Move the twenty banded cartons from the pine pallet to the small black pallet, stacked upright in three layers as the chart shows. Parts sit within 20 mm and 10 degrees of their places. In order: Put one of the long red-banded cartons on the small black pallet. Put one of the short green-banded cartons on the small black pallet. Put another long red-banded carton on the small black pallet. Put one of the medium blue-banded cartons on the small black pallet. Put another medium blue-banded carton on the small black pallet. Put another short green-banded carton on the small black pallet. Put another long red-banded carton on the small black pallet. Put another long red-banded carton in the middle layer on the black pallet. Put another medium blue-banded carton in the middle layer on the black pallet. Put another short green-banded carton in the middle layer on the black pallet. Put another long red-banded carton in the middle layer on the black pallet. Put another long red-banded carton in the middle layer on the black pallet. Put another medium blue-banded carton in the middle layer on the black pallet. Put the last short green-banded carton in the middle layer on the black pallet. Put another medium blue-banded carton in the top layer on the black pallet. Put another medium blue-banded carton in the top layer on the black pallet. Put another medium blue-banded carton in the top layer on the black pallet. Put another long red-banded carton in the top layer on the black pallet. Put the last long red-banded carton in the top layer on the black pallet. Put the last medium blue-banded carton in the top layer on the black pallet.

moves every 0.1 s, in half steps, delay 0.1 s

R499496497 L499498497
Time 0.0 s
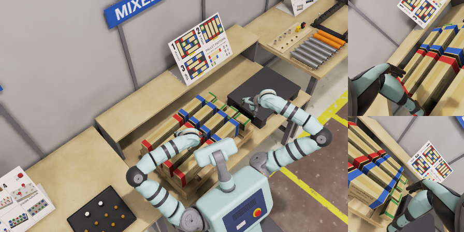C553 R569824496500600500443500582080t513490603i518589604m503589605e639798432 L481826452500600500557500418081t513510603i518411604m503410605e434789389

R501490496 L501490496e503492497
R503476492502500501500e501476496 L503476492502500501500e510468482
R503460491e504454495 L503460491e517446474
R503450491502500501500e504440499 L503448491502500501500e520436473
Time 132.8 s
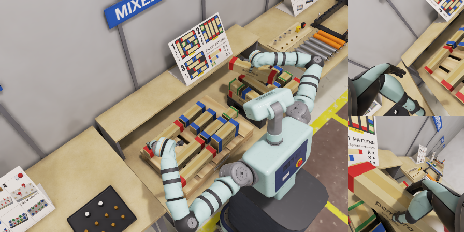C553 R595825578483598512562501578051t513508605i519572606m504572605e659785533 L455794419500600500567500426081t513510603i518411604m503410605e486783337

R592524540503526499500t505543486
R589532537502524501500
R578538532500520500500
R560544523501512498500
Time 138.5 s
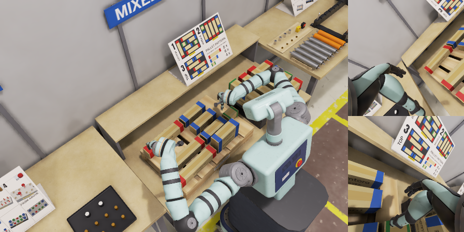C553 R533858534493600503479496598065t513500605i518578606m504578605e608810543 L455794419500600500567500426081t513510603i518411604m503410605e486783337

R425506421500464496500
R428506420500464496500
R429504418499466497500
R432504416499468497500
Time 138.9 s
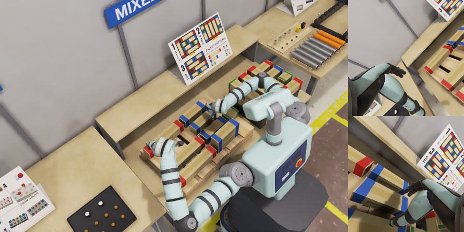C553 R514860514497600501451498587065t513500605i518578606m504578605e591814536 L455794419500600500567500426081t513510603i518411604m503410605e486783337

R435504415499470497500
R436506413499472497500
R439504412498474499500
R439504410498480499500
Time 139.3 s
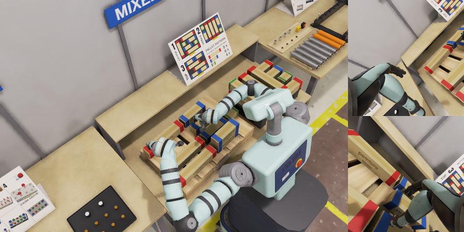C553 R500861497500600501436499577065t513500605i518578606m504578605e575817526 L455794419500600500567500426081t513510603i518411604m503410605e486783337

R442506409498486499500
R446508406499492502500
R447510407
R452514416
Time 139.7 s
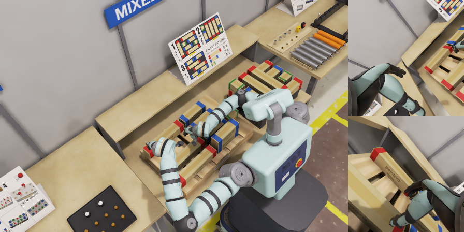C553 R487864476501600501430500572065t513500605i518578606m504578605e560818508 L455794419500600500567500426081t513510603i518411604m503410605e486783337

R462522428
R477526451499500502500e477504447
R490526475e487494471
R497514492e495494488
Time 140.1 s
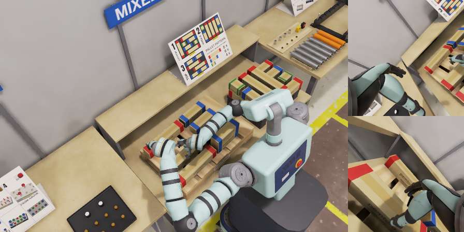C553 R480870465501600501430500572065t513500605i518578606m504578605e554818496 L455794419500600500567500426081t513510603i518411604m503410605e486783338

hold
hold
hold
hold
hold
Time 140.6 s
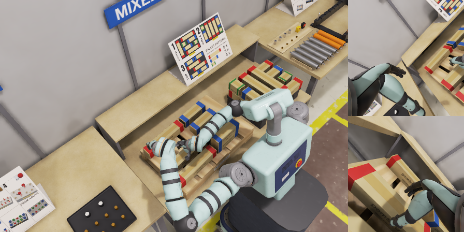C553 R480870465500600500430500572065t513500605i518578606m504578605e554818496 L455794419500600500567500426081t513510603i518411604m503410605e486783338

R504498502
R505498503
hold
hold
hold
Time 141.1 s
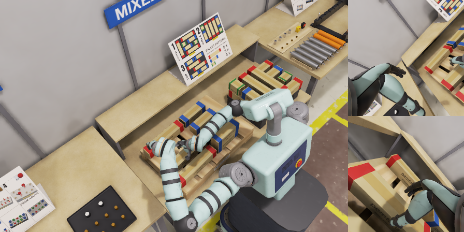C553 R480871465500600500430500572065t513500605i518578606m504578605e554818496 L455794419500600500567500426081t513510603i518411604m503410605e486783338

R503506499t500496500i500504500m500505500
R503516499499500502500e498498495
R502526501e496492494
R502534501e495494491
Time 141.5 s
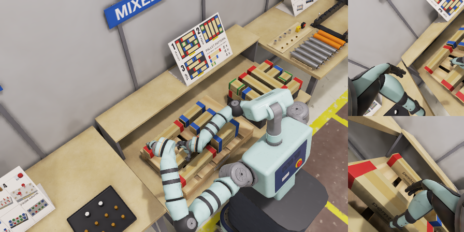C553 R480875465500600500430500572073t513496605i518582606m504582605e554818496 L455794419500600500567500426081t513510603i518411604m503410605e486783337

R503530499e496498489
R503518499e495498491
R504506500e498498495
hold
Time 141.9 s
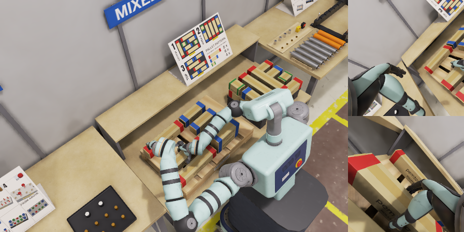C553 R480880465500600500430500572074t513496605i518582606m504583605e553817495 L455794419500600500567500426081t513510603i518411604m503410605e486783337

hold
R503498499
Rt500503500i500498500m500498500
Rt500508500i500493500m500492500
Rt500512500i500489500m500488500
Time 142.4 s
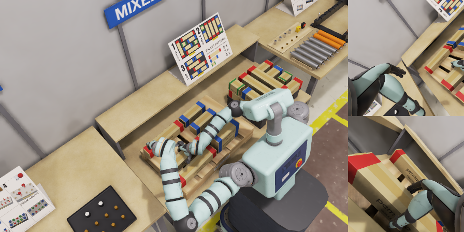C553 R480880465500600500430500572064t513501605i518578606m504578605e553817495 L455794419500600500567500426081t513510603i518411604m503410605e486783337

Rt500511500i500490500m500488500
Rt500511500i500490500m500488500
Rt500506500i500498500m500498500
Rt501524497i500488499m500494498
Rt503539490i499478496m500489497
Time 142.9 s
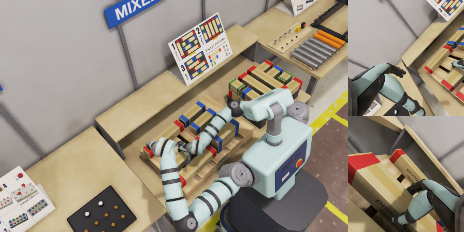C553 R480880465500600500430500572054t513506605i518573606m504573606e553817495 L455794419500600500567500426081t513510603i518411604m503410605e486783337

R503494499t503544487i499473495m500485497
R502480501t504544486i499471494m500483497
R502458501
R504430500m501483496e492442507
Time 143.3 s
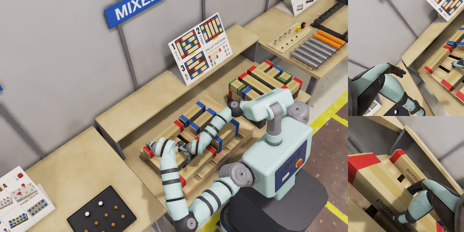C553 R480876465500600500430500572051t513508605i517572605m503572605e553815495 L454794419500600500567500426081t513510603i518411604m503410605e486783337

R504404502e492422507
R507390504e500426513
R516388512
R533402532
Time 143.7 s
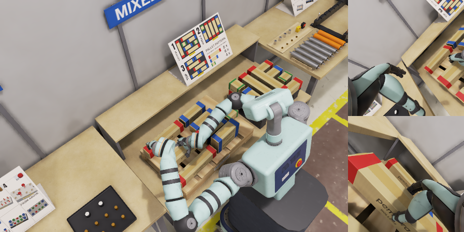C553 R481858465499600500430500572051t514508605i517572605m504572605e554798500 L455794419500600500567500426081t513510603i518411604m503410605e486783337

R552420552
R568444567
R575466575
R580482577t502543485
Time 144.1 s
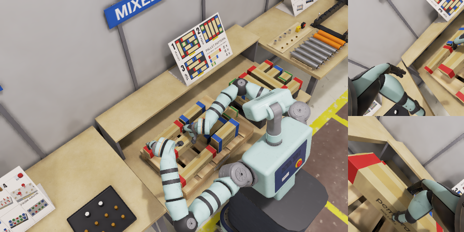C553 R495843479499600500430499572051t514508605i517572605m504572605e565789516 L455794419500600500567500426081t513510603i518411604m503410605e486783337

R580488577501502498500
R580490577
R582492578501504498500
R582492578501512498500
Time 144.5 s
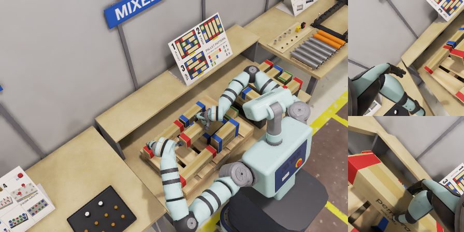C553 R513842496498600500431499572051t513508605i517572605m504572605e583787531 L455794419500600500567500426081t513510603i518411604m503410605e486783337

R582494578499520497500e581496544
R582492578499526497500
R582492578501528498500
R583492576501530498500
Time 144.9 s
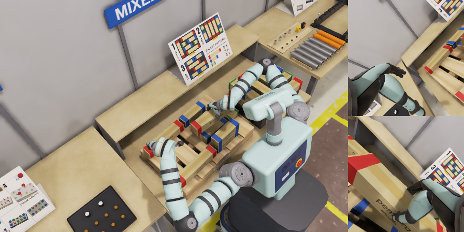C553 R528841511499600499443500582051t513508605i517572605m504572605e602784540 L455794419500600500567500426081t513510603i518411604m503410605e486784337

R583492576501534498500
R583492576501536498500
R584492575501536498500
R584492575501536498500
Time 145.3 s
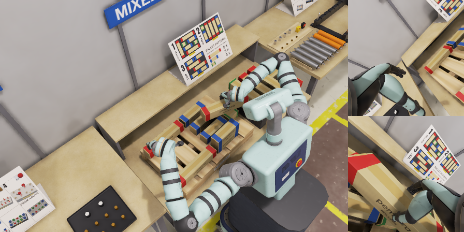C553 R546840527499600500465500594051t513508605i517572605m504572605e621781542 L455794419500600500567500426081t513510603i518411604m503410605e486784337

R584492575501538498500
R584490575501538498500
R582490574501538498500
R580492573500538500500
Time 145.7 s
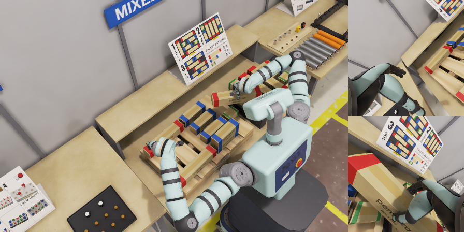C553 R564840543499600500492500600051t513508605i517572605m504572605e640780540 L455794419500600500567500426081t513510603i518411604m503410605e486784337

R581492571500538500500
R581492571501538498500
R581492571501538498500
R583492572501538498500
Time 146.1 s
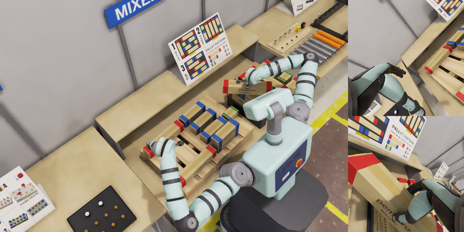C553 R582839559499600500520500598051t513508605i517572605m504572605e653780535 L455794419500600500567500426081t513510603i518411604m503410605e486783337

R585490573501538498500
R585490573502538501500
R586492571502536501500
R586492571501534498500
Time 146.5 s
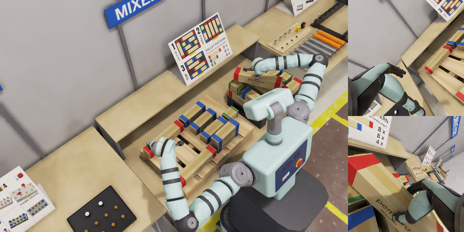C553 R603838576499600499550501587051t513508605i517572605m504572605e662781530 L455794419500600500567500426081t513510603i518411604m503410605e486783337

R586490571501532498500
R586490571503530499500
R584494570503528499500
R579500566503524499500
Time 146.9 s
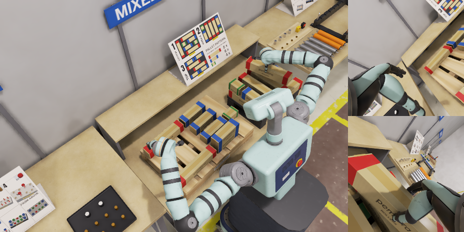C553 R621838592499600499568501573051t513508605i517572605m504572605e665782529 L455794419500600500567500426081t513510603i518411604m503410605e486783337

R570506557503520499500
R550514538503514499500
R531516519501508498500
R513508506
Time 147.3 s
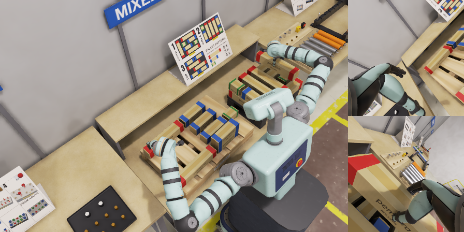C553 R632841601499600500576501566051t513508605i517572605m504572605e664783530 L455794420500600500567500426081t513510603i518411604m503410605e486783337

R503498499
hold
hold
R501494498502500501500
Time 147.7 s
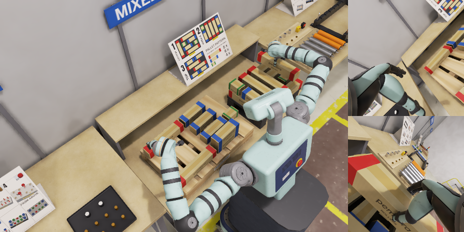C553 R633842601500600500576500565051t513508605i517572605m504572605e664783530 L455794419500600500567500426081t513510603i518411604m503410605e486783337

R501496498
R499508497502498501500
R497524496504498502500
R497544496
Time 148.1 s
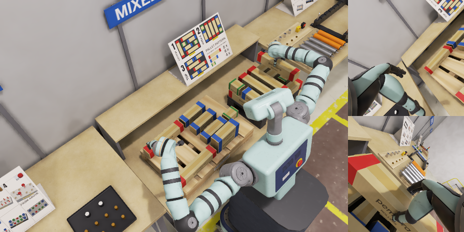C553 R633846601499600501575500566051t513508605i517572605m504572605e664784530 L455794419500600500567500426081t513510603i518411604m503410605e486783337

R499558497
R501562498
R502558496
R502544496
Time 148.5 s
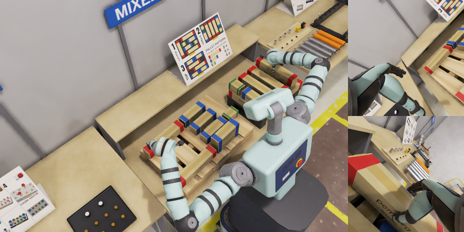C553 R633859601499600501575500566051t513508605i517572605m504572605e662788532 L455794420500600500567500426081t513510603i518411604m503410605e486783337

R500524496
R500506496
R502498496
hold
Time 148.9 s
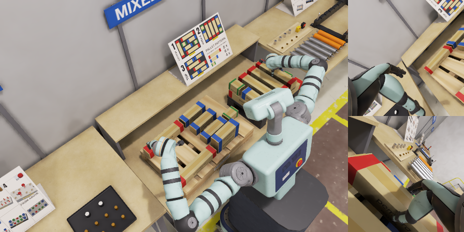C553 R633864601499600502575500566051t513508605i517572605m504572605e661789533 L455794419500600500567500426081t513510603i518411604m503410605e486783337

hold
R501498498t501534492i501478497m499487498
R501496498t500512499i501492500m500495500
Rt500499500i500501500m500501500
R501494498t500499500i499501500
R501492498t500499500i499502500m500502500
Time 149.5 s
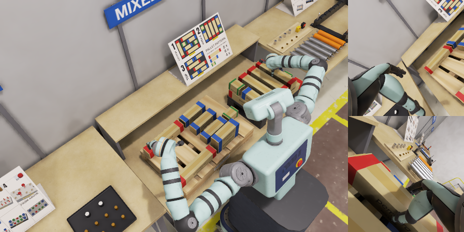C553 R633864601499600502575500566055t513506605i517573605m504574605e661789533 L455794419500600500567500426081t513510603i518411604m503410605e486783337

R501488498t500499500i500502500m500502500
R501480498t500495499i500506500m500506500
R497470496500498500500t500491499i500509500m500508500
R481456489500496500500t500494500i501506500m500505500
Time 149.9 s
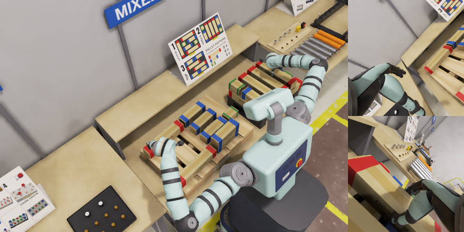C553 R633861601499600502575500566062t513503604i517578606m504578606e662788532 L455794419500600500567500426081t513510603i518411604m503410605e486783337

R461448479500492500500t500498501i501501500m500501500
R435460464500482500500t500502501i501497500m500497500
R415474451500476500500t500502500i500496500e483490507
R407486443498472499500
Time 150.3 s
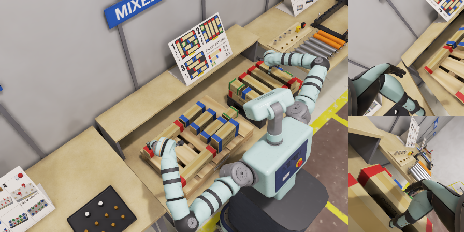C553 R619852594499600502566499575067t512500605i518579606m504579606e661785532 L455794419500600500567500426081t513510603i518411604m503410605e486783337

R407492441498468499500t500501500
R409496435500466500500
R413496433499464502500
R417496433497464501500
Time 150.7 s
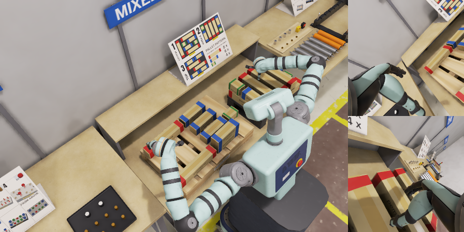C553 R598852581499600502545499589065t513500605i518578606m504579606e656786535 L455794419500600500567500426081t513510603i518411604m503410605e486783337

R421494430498464499500
R424494427500462500500
R429496427500462500500e463498513
R434496425497462501500
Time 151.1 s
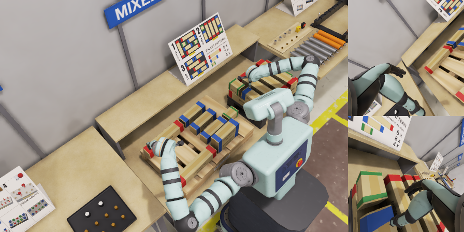C553 R582851568499600502521499598065t513501605i518578606m504579606e649786538 L455794419500600500567500426081t513510603i518411604m503410605e486783337

R438496423497462501500
R439496421498462499500
R442496418498464499500
R446496415499464502500
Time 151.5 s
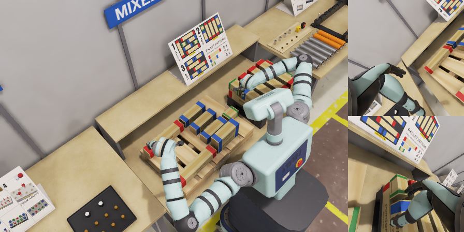C553 R568851551500600501492499600065t513501605i518578606m504578606e639787541 L455794419500600500567500426081t513510603i518411604m503410605e486783337

R447494412499462502500
R452494407498462499500
R454496404498462499500
R455496400498464499500e424496501
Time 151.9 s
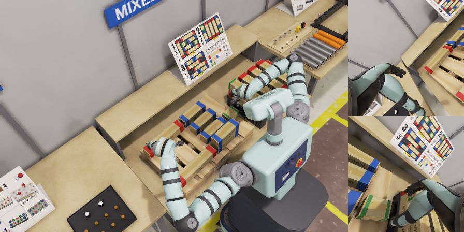C553 R554850528500600501461500592065t513501605i518578606m504578606e626788543 L455794419500600500567500426081t513510603i518411604m503410605e486783337

R458496399500466500500
R462496397499468502500
R466498396497470501500
R473506404498474499500
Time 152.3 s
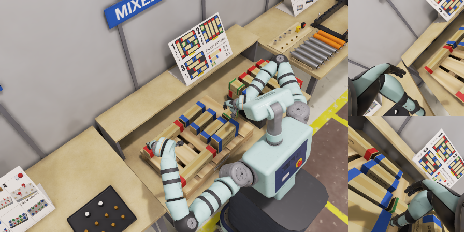C553 R545850509500600501442499581065t513501605i518578606m504578606e606786541 L455794419500600500567500426081t513510603i518411604m503410605e486783337

R480512414498478499500
R487518440497486501500
R494520466499492502500
R501512485
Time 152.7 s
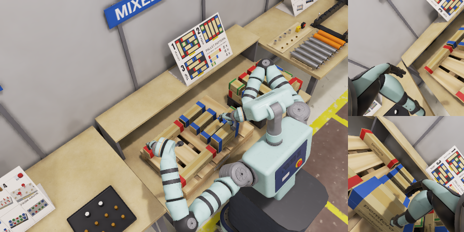C553 R541854493501600500431500572065t513501605i518578606m504578606e593789537 L454794419500600500567500426081t513510603i518411604m503410605e486783337

hold
hold
hold
R502508501t500496500i500504500m500504500
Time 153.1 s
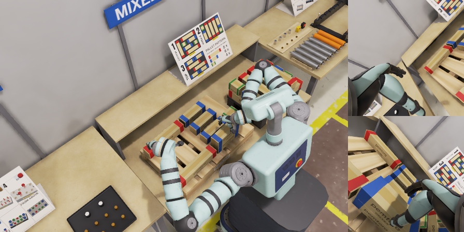C553 R540855491500600500430500572065t513501605i518578606m504578606e592789537 L455794419500600500567500426081t513510603i518411604m503410605e486783337

R504518502498502499500t500494500i500505500m500505500
R504528502
R502536501i500502500
R502532501
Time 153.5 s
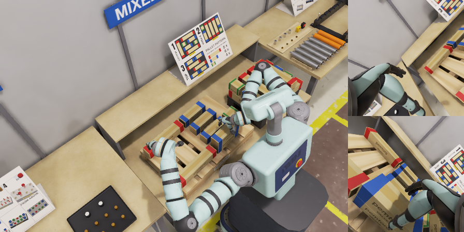C553 R540860492501600499431501572075t512495605i518583606m504583606e591795537 L455794419500600500567500426081t513510603i518411604m503410605e486783337

R504520500
R503508499
hold
R503498499
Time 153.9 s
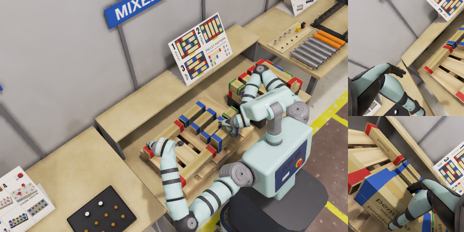C553 R540865492501600500431501572076t513494605i518584606m504583606e591798537 L455794419500600500567500426081t513510603i518411604m503410605e486783337

hold
Rt500502500i500498500m500498500
Rt500507500i500492500m500492500
Rt500511500i500489500m500489500
Rt500510500i500490500m500489500
Rt500509500i500490500m500488500
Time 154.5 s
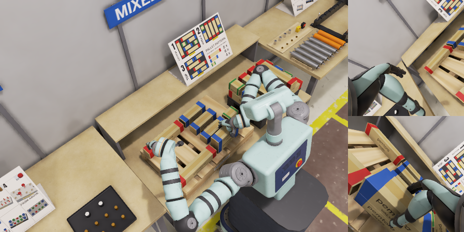C553 R540865492501600499431501572059t513503605i518575606m504575606e591798537 L455794419500600500567500426081t513510603i518411604m503410605e486783337

Rt500510500i500503500m500501500
Rt501514500i500493500m500496499
Rt502530495i500482498m500491498
R503494499t503541488i499470494m500483496
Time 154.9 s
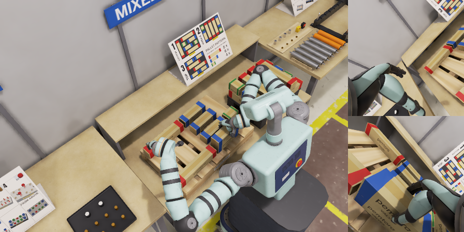C553 R541865492501600499431501572053t513507605i518573606m504574606e591798537 L455794419500600500567500426081t513510603i518411604m503410605e486783337

R503480499
R503460504t503541487i499470493m500481496
R505434513
R508416529
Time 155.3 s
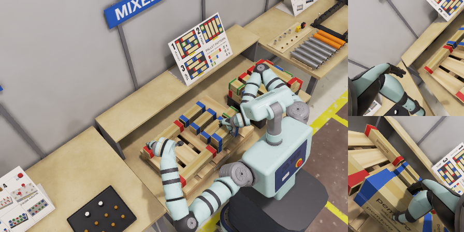C553 R541859493501600499431501572050t513508605i517571606m503572605e594791538 L454794419500600500567500426081t513510603i518411604m503410605e486783337

R512424557
R518444587500502500500
R523464603500510500500
R526480606502516501500
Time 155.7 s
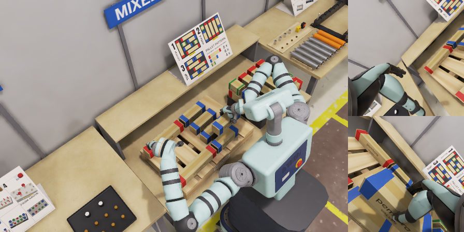C553 R544845507501600499432501573050t513508605i517571605m503571605e615785542 L455794419500600500567500426081t513510603i518411604m503410605e486783337

R529486605502522501500
R533490605502526501500
R538490603502530501500
R541490603500532500500
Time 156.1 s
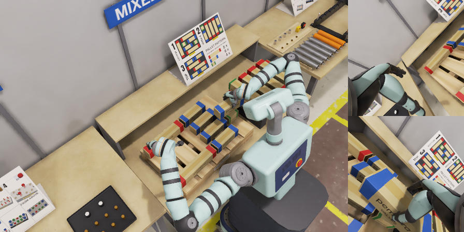C553 R551843531500600499446500584050t513508605i517571605m503571605e633785542 L455794419500600500567500426081t513510603i518411604m503410605e486783337

R544490602500534500500
R547490599503534499500
R551490596503536499500
R554490594502538501500
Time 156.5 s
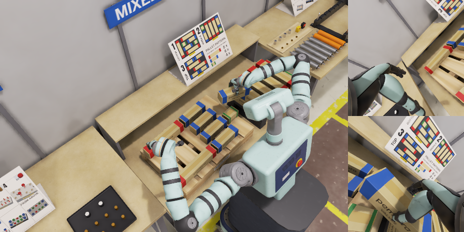C553 R561842554500600499469501595050t513508605i517571605m503571605e643785540 L455794419500600500567500426081t513510603i518411604m503410605e486783337

R558490591502538501500t502542487m501484497
R561490588502538501500
R563490585503538499500
R566490584501538498500
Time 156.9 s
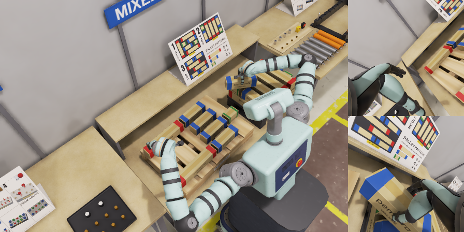C553 R574841574500600499498501600050t512508605i517571605m504571605e649785538 L455794419500600500567500426081t513510603i518411604m503410605e486783337

R568490580500538500500
R572490575502538501500
R577490574503538499500
R580490573503538499500
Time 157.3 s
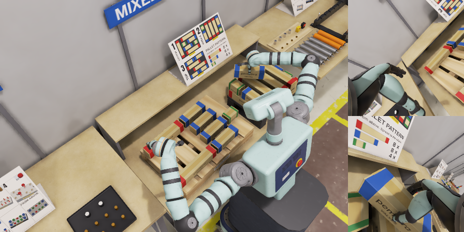C553 R591839592499600499527501596050t512508605i517571605m504571605e653785537 L455794419500600500567500426081t513510603i518411604m503410605e486783337

R583490572503536499500
R585490568503536499500
R587490563503534499500
R591490560501532498500
